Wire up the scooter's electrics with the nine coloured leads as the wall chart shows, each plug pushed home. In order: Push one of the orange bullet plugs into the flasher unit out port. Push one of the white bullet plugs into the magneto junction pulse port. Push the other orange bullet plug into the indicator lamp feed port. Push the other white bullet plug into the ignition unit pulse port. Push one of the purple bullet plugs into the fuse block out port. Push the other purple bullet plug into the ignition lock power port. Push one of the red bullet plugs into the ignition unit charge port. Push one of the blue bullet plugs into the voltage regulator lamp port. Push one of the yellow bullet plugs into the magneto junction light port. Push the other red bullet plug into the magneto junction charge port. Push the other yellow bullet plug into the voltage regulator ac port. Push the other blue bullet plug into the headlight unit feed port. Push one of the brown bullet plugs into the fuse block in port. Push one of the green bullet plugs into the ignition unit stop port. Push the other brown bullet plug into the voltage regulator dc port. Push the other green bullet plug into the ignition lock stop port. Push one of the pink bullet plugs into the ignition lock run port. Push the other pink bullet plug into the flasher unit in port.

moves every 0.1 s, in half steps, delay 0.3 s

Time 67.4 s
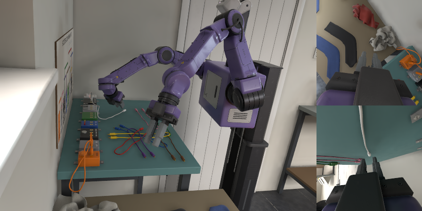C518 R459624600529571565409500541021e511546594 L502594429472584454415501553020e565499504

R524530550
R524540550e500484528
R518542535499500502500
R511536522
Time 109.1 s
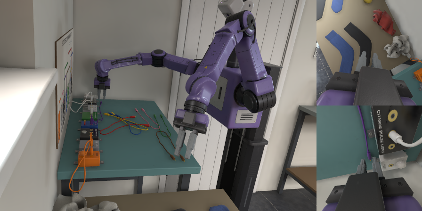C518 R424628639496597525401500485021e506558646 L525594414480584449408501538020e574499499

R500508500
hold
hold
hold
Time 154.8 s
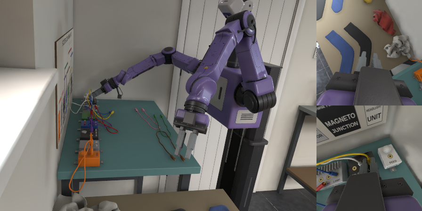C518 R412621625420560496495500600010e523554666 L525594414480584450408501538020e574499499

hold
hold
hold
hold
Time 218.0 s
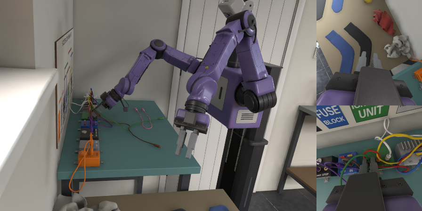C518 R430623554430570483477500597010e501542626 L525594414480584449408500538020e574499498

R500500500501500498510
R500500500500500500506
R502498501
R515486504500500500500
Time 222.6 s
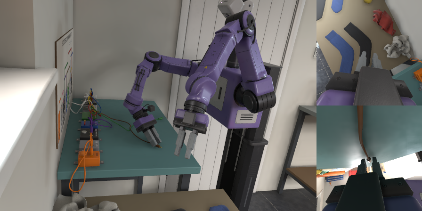C518 R512632507557571459559500581020e497557604 L525594414480584449408501538020e574499499

hold
hold
hold
hold
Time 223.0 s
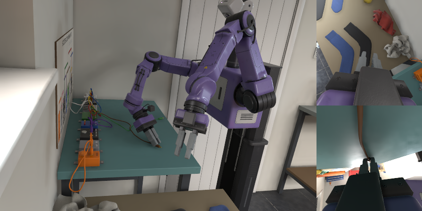C518 R512632507557571459559500581010e497557604 L525594414480584449408501538020e574499499

R500480500e501492506
R497456503500498503500e501480511
R489426514504494508500
R479408529509486515500
R465410546515480523500
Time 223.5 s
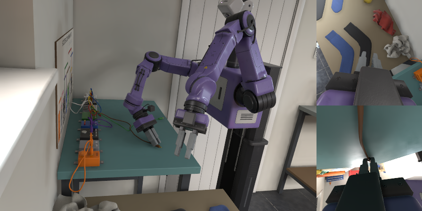C518 R512632507558571459559500581010e497557604 L525594414480584450408501538020e574499499

R455422559519474528500
R447438568520470532500e520434511
R442452574521470535500
R437460578518468538500
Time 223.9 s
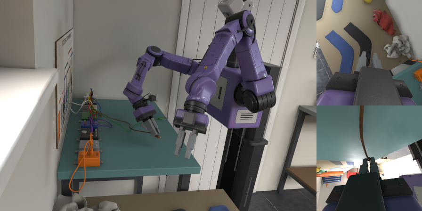C518 R509620510555575464555501584010e498548606 L525594414480584449408501538020e574499498

R436466579517468539500
R434470581517468539500e521454525
R433474582516468541500e520460532
R430478583513468541500e518466538
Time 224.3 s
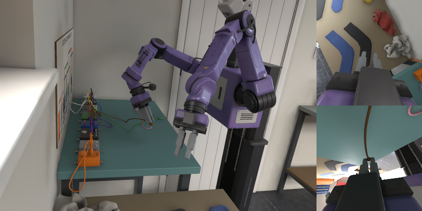C518 R501611521544587479541501591010e501538609 L525594414480584450408501538020e574499498

R429482581512468543500e519472544
R426484582510468542500e518476548
R427486580507470542500e517482555
R426488582506470541500e516488562
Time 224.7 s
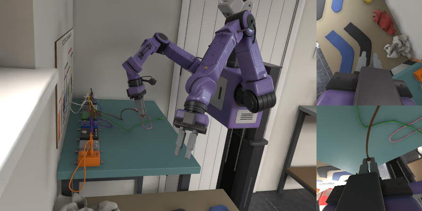C518 R491607533527596492525501597010e504531613 L525594414480584450408501538020e574499499

R424492580504470542500e517496568
R424494580502468542500e518504574
R423496579502468542500e518512579
R423496579499468543500
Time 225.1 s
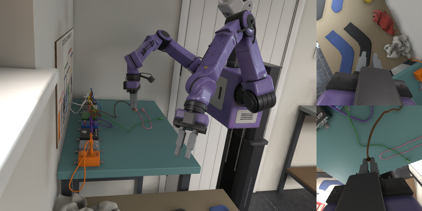C518 R478605547503600499507501600010e507528624 L525594414480584450408501538020e574499498

R421498578497470542500
R421498578494470542500
R421498575493470541500e527550594
R421498575490470541500
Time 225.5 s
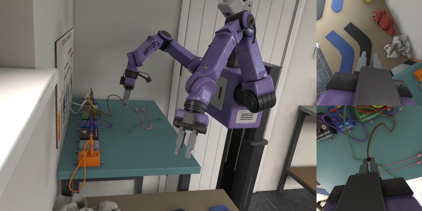C518 R467604558484599498491500600010e509529634 L525594414480584450408501538020e574499498

R419500574490470541500
R417502574487470541500
R416504571486470540500
R412510567484470539500
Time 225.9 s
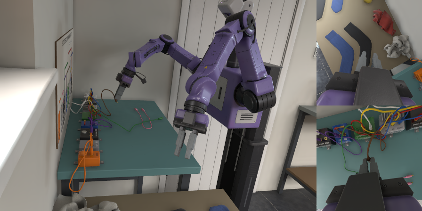C518 R455604570464593490475500597010e514536648 L525594414480584450408501538020e574499498

R411518565484472536500
R419536555487478528500
R433552541491484521500
R454558525494490513500
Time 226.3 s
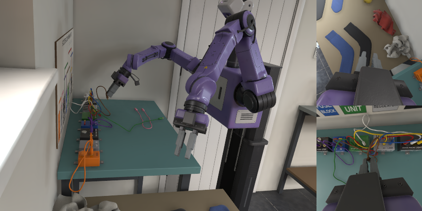C518 R442604581448582477460500591010e520546661 L525594414480584450408501538020e574499498

R471558510
R485544503
R493532499
R496518499
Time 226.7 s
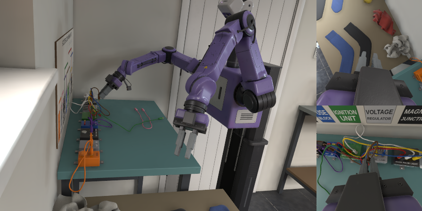C518 R431611588441573466450500587010e522553664 L525594414480584449408501538020e574499498

hold
hold
hold
hold
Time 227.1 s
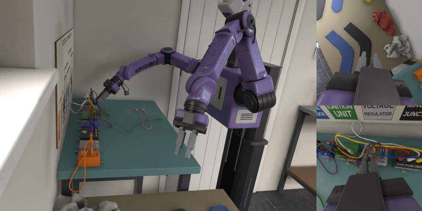C518 R429617589440572465449499586010e520554663 L525594414480584449408501538020e574499499

R500506500
R502510501498500499500
R500514500
R497512497
R492510491
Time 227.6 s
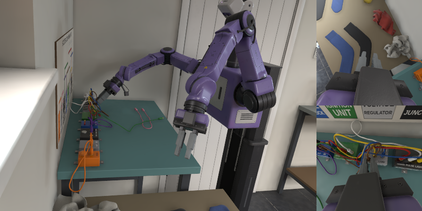C518 R429618588440572465449500586010e520554663 L525594414480584449408501538020e574499499

R487506484
R482504481
R481502479e478498477
R480500481e481498479
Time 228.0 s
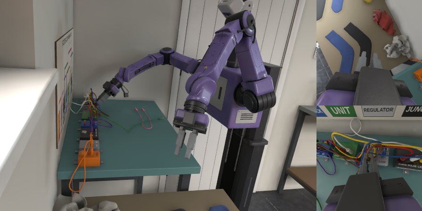C518 R428620588441572465449500586010e519554662 L525594414480584449408501538020e574499499

R481500482e482500481
R483500486e485498483
R486500489e487498484
Re492500491
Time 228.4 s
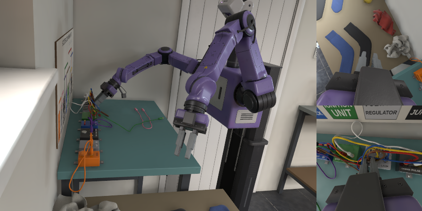C518 R425620585441572465449500586010e516553659 L525594414480584449408501538020e574499499

R493500497
hold
hold
hold
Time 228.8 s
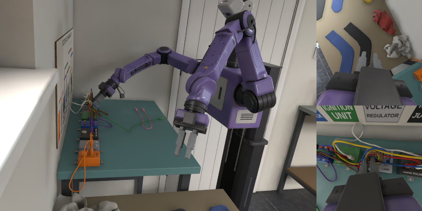C518 R423620583441572465449500586010e514553657 L525594414480584449408501538020e574499499

hold
hold
hold
hold
R498498499
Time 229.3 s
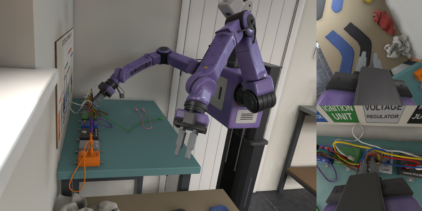C518 R423620583440572465449500586010e514553657 L525594414480584449408501538020e574499499

R497494497
R497490497
R497488497
R497490497
hold
R498496499
hold
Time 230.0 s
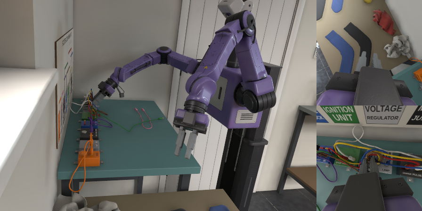C518 R423619583441572465449500586010e514553657 L525594414480584449408501538020e574499499

hold
hold
R498504499502502501500
R497506497500502503500
R497510497
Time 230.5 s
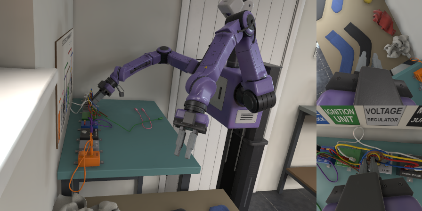C518 R423618583441572465449500586010e514552657 L525594414480584449408501538020e574499499

R498512499
R506510502500504500500
R511508506500508500500
R516506508501514498500
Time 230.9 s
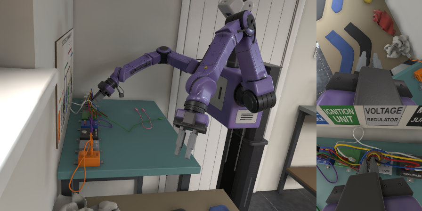C518 R422619583439572465450500587010e514553656 L525594414480584449408501538020e574499499

R518504510500520500500
R516502508500522500500
R515500507500522500500
hold
